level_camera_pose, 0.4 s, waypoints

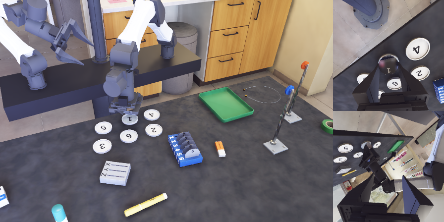R -274 436 887, 91 40 -14, 38 -61 70, 75. L -120 630 805, 0 100 -8, 100 0 -9, 50. Camera 661, 2 61 79, 100 -3 0
R431609472591540486538439570075 L470658451500600492600500491050

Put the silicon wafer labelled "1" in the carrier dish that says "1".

L470658450499600492600500490049
